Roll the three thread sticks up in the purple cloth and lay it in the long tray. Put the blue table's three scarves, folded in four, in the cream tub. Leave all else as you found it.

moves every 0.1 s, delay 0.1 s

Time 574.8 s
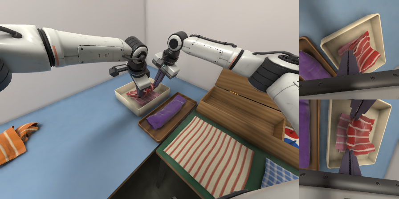C542 R504590382472593525434463565002e579535316 L484590361498594535453468582002e435512283 E485542

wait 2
R501502499500500499500 L501502499
R503505498499500498500 L502505498499500499500
R505509497498500498500 L504509497
R506512497497500497500e500499499 L505511496498500498500
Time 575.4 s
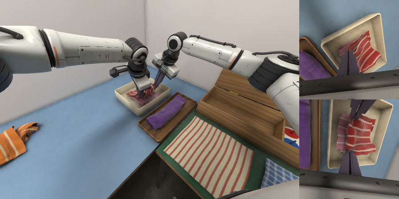C542 R505591381473593524433464565002e579535316 L484591361498594535452469582002e435513283 E485542

R507512496497500497500 L506512495498500498500
R505510496497500497500 L506511496498500498500
R505510496497500497500 L505509496
R503507498 L503507497499500499500
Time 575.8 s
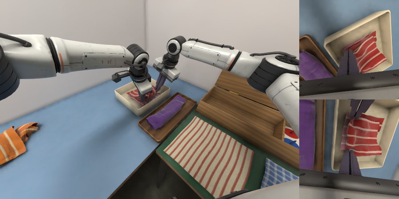C542 R507596380477595520432470567002e578536316 L487596359501595532452472583002e436515284 E485542

R502503499499500499500
hold
hold
hold
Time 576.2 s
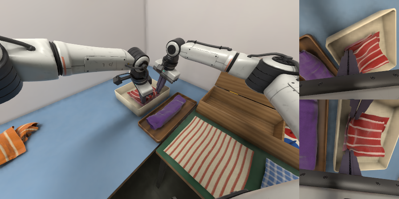C542 R508598379479596518431473567002e578536317 L488598358502595531451473583002e436516284 E485542

R500500500500500500518 L500500500500500500518
hold
hold
hold
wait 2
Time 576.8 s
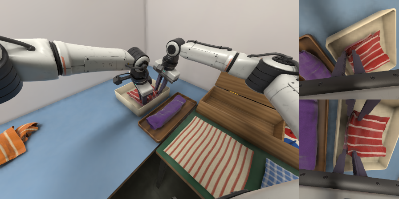C542 R508598379479596518431473567020e578536317 L488598358502595531451473583020e436516284 E485542

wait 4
R500495501 L499495500500501500500
R500490502499500499500 L498490500500502500500
R500484503 L496484499500503500500
R500480504498500498500 L494480498499503500500
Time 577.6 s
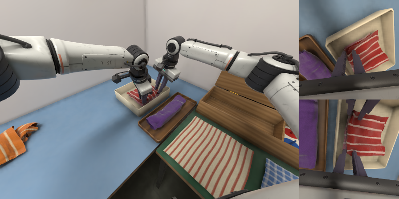C542 R508596380480596517431473568020e577535317 L487595358502595531453473584020e435515284 E485542

R501478504498500498500 L494478498499504500500
R501478504498500498500 L495479499499504500500
R501483503498500498500 L496483499499503500500
R500488502 L497488500499502500500
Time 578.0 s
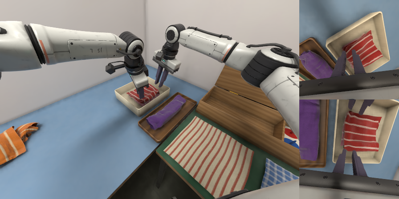C542 R509585382483597514430478568020e571530318 L485585357504595530458474587020e431510282 E485542

R500494501 L498495500
hold
L500500500
hold
R500501500500500500494 L500500500500500500494
R497501503 L500501500500500499500
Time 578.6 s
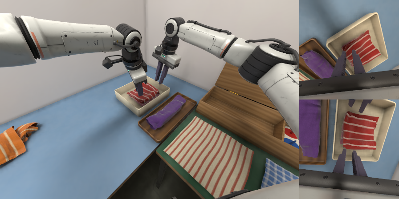C542 R509583382483598514430478568020e570529318 L484583357505596529459475588020e431510282 E485542

R493502506501500500500 L501503501
R488503510503499501500 L501505502499500498500
R484503513504499502500 L502506502498501496500
R481504515504499502500 L502507503498501495500
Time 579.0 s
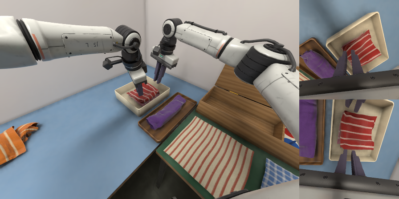C542 R505584385482597516430476567014e565530319 L484585358507596528459477588014e430512283 E485542

R479505517504499502500 L502509503498501495500
R478507518505500503500 L504512504498501496500
R478509517506500503500e484503500 L505514505497501496500
R481512515507499502500 L506517506497501495500
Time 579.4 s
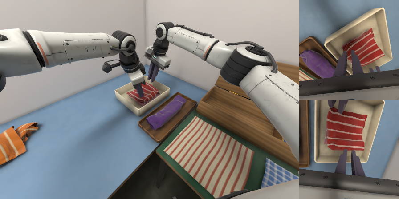C542 R495587393478595522430469565014e555532319 L486589360514596525459483590014e430518284 E485542

R483515512507499501500 L505520506498501495500
R487520508505500501500 L504521505499500497500
R493523505504500501500 L503520503499500499500
R497523503 L502517502
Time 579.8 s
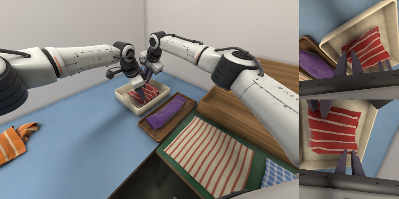C542 R488594397476592530430462561014e553536319 L488598362520596521458489590014e432525286 E485542

R498521501 L501514501
R499516500 L500511501
R500510500 L500508501
R500505500 L500504500
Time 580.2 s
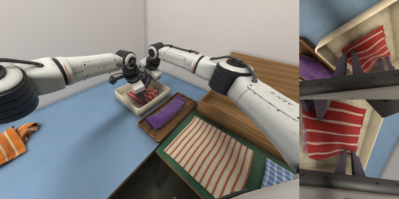C542 R488602398476592531430461561014e553540319 L488604362520596521459489590014e433528287 E485542

hold
hold
R500501500
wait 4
R500501501 L501502501
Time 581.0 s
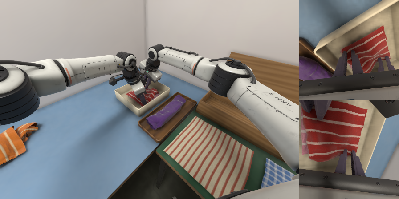C542 R488603398476592531430461560014e553540319 L488604362520596521459489590014e433528287 E485542

R500502501 L501503501
hold
L501503500
R500502501
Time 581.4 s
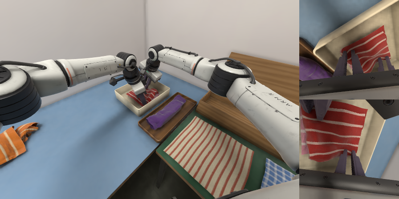C542 R488604398476592531430461560014e552541319 L488604363520596521459489590014e433528287 E485542

L501503500
hold
R500502501
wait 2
R500502500 L501503500
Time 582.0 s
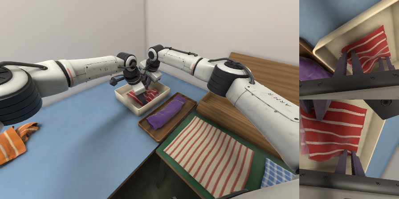C542 R487604398476592531430461560014e552541320 L488605363520596521459489590014e434529287 E485542

R500501500 L501502500
R501497500 L500498499
R502491499 L500492499
R504483497499501500500 L498484498
R506477495 L496477497501500501500
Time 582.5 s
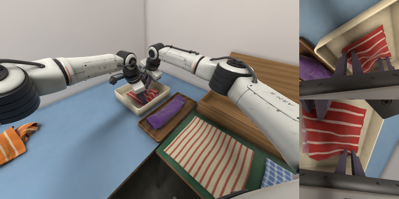C542 R488601397476592531430462561014e553540319 L488602362520596521459489590014e433528286 E485542

R509474492497501500500 L492473496502500502500
R512473489495501500500 L490471495503501503500
R513476489495501499500 L489473494503501504500
R513480490495501499500 L490478494503501504500
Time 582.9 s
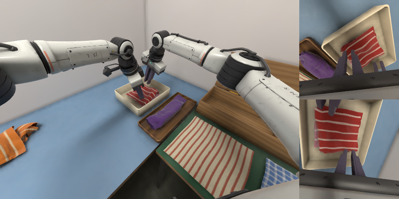C542 R493588393477594526432466564014e558533319 L484589360516596525460483590014e428517284 E485542

R510485492495501500500 L491484495502501503500
R506489495497501500500 L494489497501501503500
R503495497 L497495498
hold
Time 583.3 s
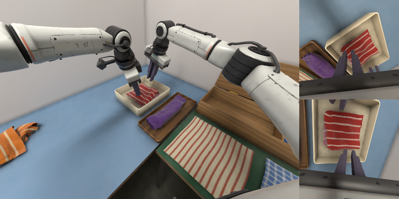C542 R496583390478595522432469567014e560531319 L481584358512596527462479590014e426513282 E485542

hold
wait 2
B500500501
B500500507
B500500520
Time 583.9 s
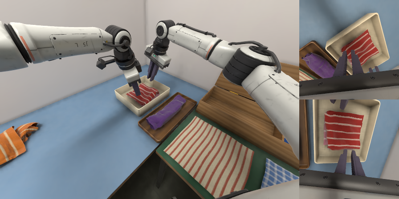C542 R497583390478595522432469567014e560531319 L481584358512596527462480590014e426513282 E485542

R499500500 L499499500 B500500534
R498500500 L498499500 B500500546
R498500500 B500500556
B500500564
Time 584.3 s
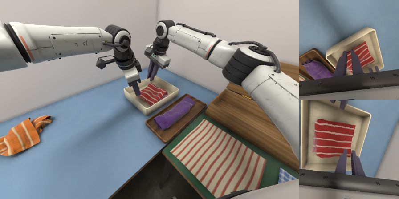C542 R496583390478595522432469567014e557531321 L481584358512596527462480590014e424513280 E485542

R499500500 L499500500 B500500569
L499500500500499500500 B500500571
B500500570
R500500500500500500500 B500500567
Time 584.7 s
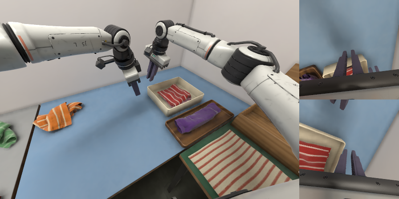C542 R496583390478595522432469567014e556531321 L481584358512596527461480590014e423512280 E485542

B500500561
B500500552
R502500500 L501500500 B500500541
Re503496500 B500500529
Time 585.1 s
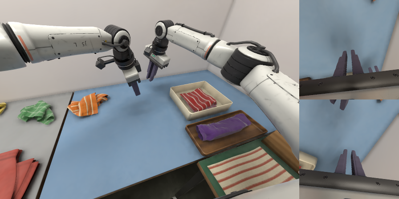C542 R496583390478595521432469567014e558531320 L481584358512596527461480590014e425512281 E485542

L502501500 B500500516
R502499500 L502501500500501500500
hold
hold
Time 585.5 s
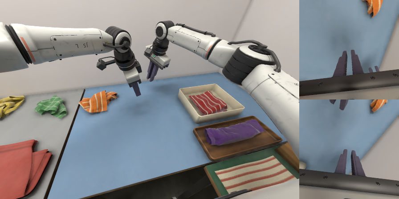C542 R497584390478595522432469567014e560530319 L481584358513596527462480590014e426513282 E485542

hold
R500500500 L500500500 B500500501
B500500511
B500500528
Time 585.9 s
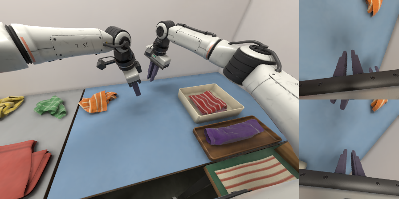C542 R497584390478595522432469567014e559530320 L481584358512596527462480590014e425513281 E485542

R498500500 L498500500 B500500544
R497500500 B500500555
L499500500 B500500557
B500500551
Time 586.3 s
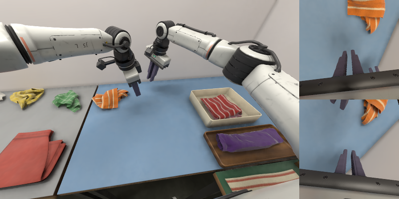C542 R496584390478595521432469567014e560530319 L481584358512596527462480590014e425513282 E485542

B500500538
B500500520
R502500500
R503500500 L502500500
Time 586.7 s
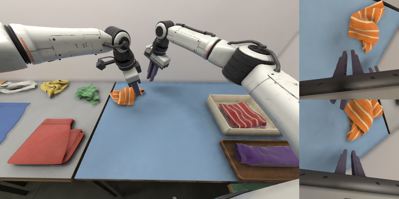C542 R496584390478595521432469567014e559530319 L481584358513595527462480590014e425513282 E485542

hold
hold
hold
hold
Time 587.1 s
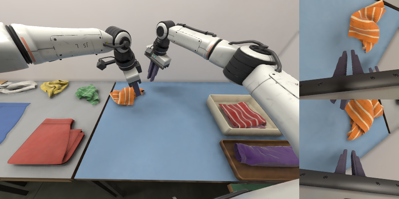C542 R497584390478595522432469567014e560530319 L481584358513596527462480590014e426513282 E485542

R500500499500500500521 L499500500500500500522
R498500496500502500500 L495500497499501499500
R495500492499504500500 L490500494498503499500
R491501487498506500500 L483499490497505498500
R489501483498508500500 L477499487496506497500
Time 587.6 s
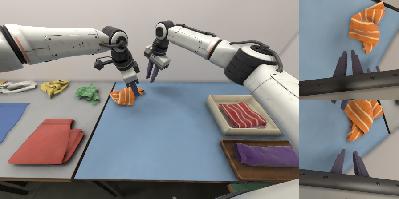C542 R495584388479595522435470570035e561530319 L478584356514596524465482592024e420513281 E485542

R486501479498510500500 L472499485495507497500
R484501476497511501500 L469499483494508497500
R483502475496511501500 L469499482494508497500
R483504478496511500500 L469499482495508498500
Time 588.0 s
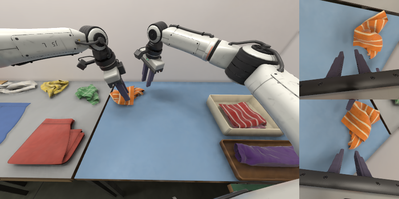C542 R490584379481596522445471579035e561530319 L467584350521596517473489596036e410514278 E485542

R483508482495511500500 L472499484498508500500
R482511485493511501500 L474500485500507502500
R482512488492511501500 L476500485500507503500
R481513489492510501500e479501499 L476500485501507503500
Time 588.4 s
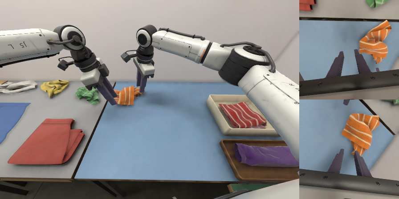C542 R481588370484597516462479590035e553532319 L453583342522597510486493599036e397515271 E485542

R481514489492510501500e478504499 L476500486501506503500
R482513489493510501500e480507499 L477500486501506503500
R483517490493509500500 L479500487501507504500
R485520492493508500500 L480500487501506504500
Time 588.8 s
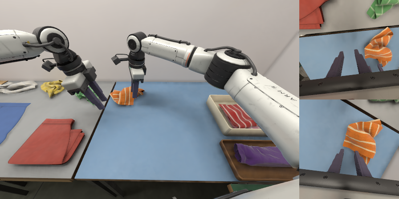C542 R473595365485599507477490597035e544535318 L443584335519598510497490599036e389515264 E485542

R490524495495506500500 L485501490501504503500
R495525498497504499500 L490500493500503502500
R498521499498502499500 L495500496
R499514500 L498500498500501500500
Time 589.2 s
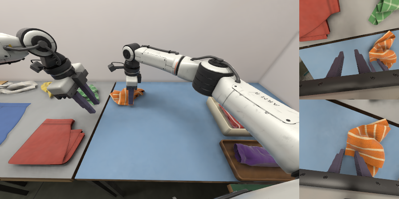C542 R469604363486599501485497599035e538539317 L437584332516598511503489599036e386514261 E485542

R500507500 L499500499
hold
hold
hold
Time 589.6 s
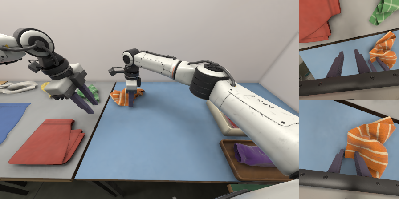C542 R469608363486599500485498599035e538541317 L436584331516598510504489599036e386514260 E485542

R500501500
hold
R500501500
R500502500
hold
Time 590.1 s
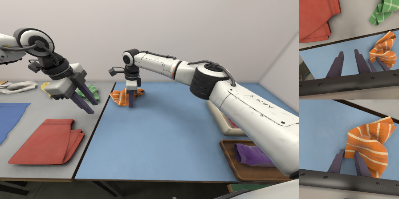C542 R469608363486599500485498599035e538541317 L436584331516598510504489599036e386514260 E485542

hold
hold
R500501500500500500497
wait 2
R500501500500500500497
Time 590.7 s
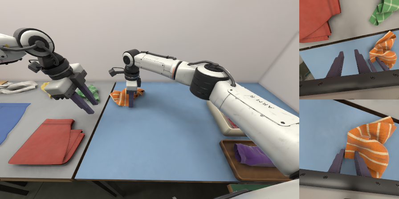C542 R469609363486599501485497599032e538541317 L436584331516598510504489599036e386514260 E485542

hold
R499501500499500500497
R499502500
R500502499500500500497
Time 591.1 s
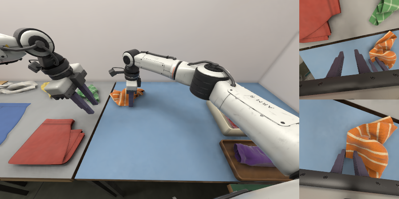C542 R469609363486599500485498599026e537542317 L436584331516598510504489599036e386515260 E485542

R500502499
R500503500500500500497
hold
R500503499499500500497
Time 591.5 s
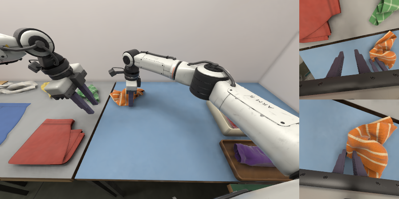C542 R469609363486599501485497599021e538542317 L436584331516598510504489599036e386515260 E485542

hold
R500503499499500500497
hold
R500502499500500500497
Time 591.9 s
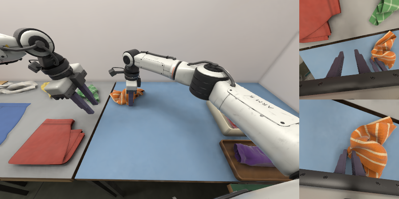C542 R469609363486599501485497599016e537542317 L436584331516598510504489599036e386515260 E485542

hold
R500503499499500500497
hold
R500503499500500500497
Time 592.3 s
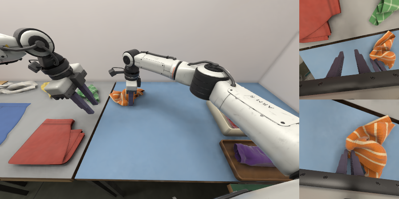C542 R469609363486599500486497599010e538542317 L436584331516598510504489599036e386515260 E485542

hold
R500503499499500500497
hold
hold
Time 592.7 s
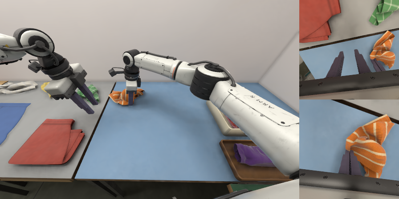C542 R469609363486599501486497599002e538542317 L436584331516598510504489599036e386515260 E485542

hold
hold
R500502500500500500507
hold
hold
R500503499
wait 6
R503498497500501500490
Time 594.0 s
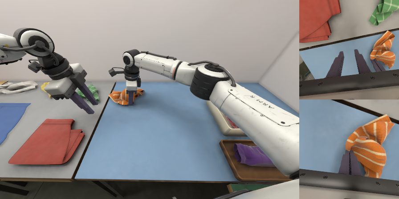C542 R469609363486599501486497599002e538542317 L436584331516598510504489599036e386515260 E485542

R505493495500502499500
R509487492500503500500
R512484487501504500500
R518487483500504500500
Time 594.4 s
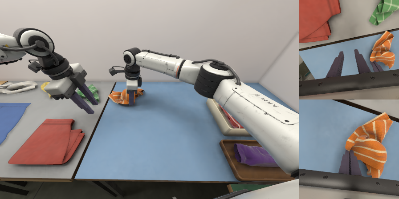C542 R471606361486599502488497599002e543540318 L436584331516598510504489599036e386514260 E485542

R522492479499505500500
R525496476499505500500
R526498475498505500500
R526498475498505500500
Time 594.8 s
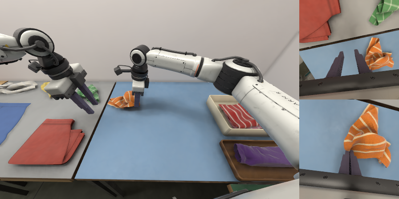C542 R482602351486599504497495600002e562540319 L436584331516598510504489599036e386515260 E485542

R526499475498504500500e532497496
R526499475498504500500
R526498475498505500500
R526498475499505500500
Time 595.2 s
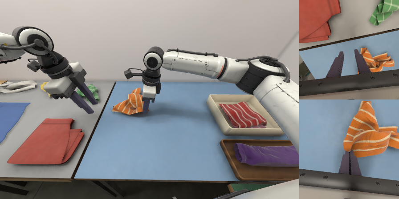C542 R493600340486599503504497600002e577538317 L436583331516598510504489599036e386514260 E485542

R526499475499505500500
R526499475498505500500
R526499476498504500500
R524499478498504500500
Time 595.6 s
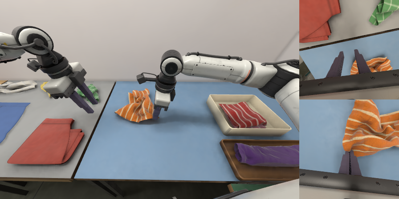C542 R504599330485599504511498599002e587538313 L436583331516598510504489599036e386514260 E485542

R520499481499504500500
R515499485499503500500
R510499490
R505500495
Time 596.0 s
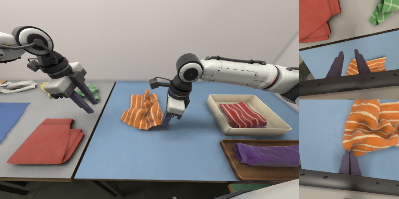C542 R513599321485599503517499599002e597539308 L436583331516598510504489599036e386514260 E485542

hold
hold
hold
B500500499
R500500500500501500500 B500500489
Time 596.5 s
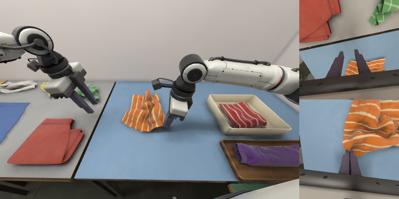C542 R514599320485599503517500599002e598539307 L436583331516598510504489599036e386514260 E485542

B500500473
L501500500 B500500456
R501500501 L502500500 B500500445
B500500442
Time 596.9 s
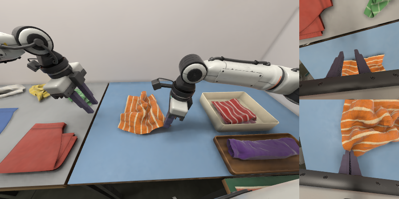C542 R514599320485599503518500598002e598539307 L436583331516598510504489599036e386514260 E485542

B500500447
B500500458
L499500500 B500500474
hold
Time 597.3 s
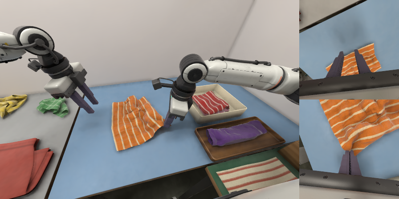C542 R514599320485599503518500598002e599539306 L437583331516598510504489599036e386514261 E485542

R499500500 L498500500
hold
hold
hold
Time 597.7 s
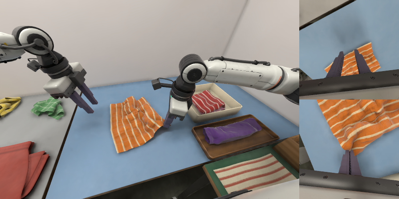C542 R514599320485599503518500598002e598539307 L436583331516598510504489599036e386514260 E485542

hold
L503501496500499500500
L507503492499498501500
L512504487499498501500
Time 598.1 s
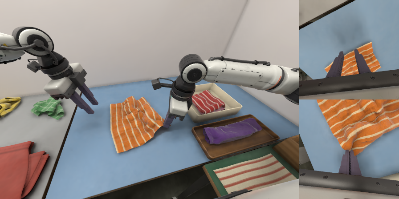C542 R514599320485599503518500598002e598539307 L438584329515598510502489599036e386514260 E485542

L517506482499497501500
L520507478499496502500
L522508476498495502500
L524508475498495501500
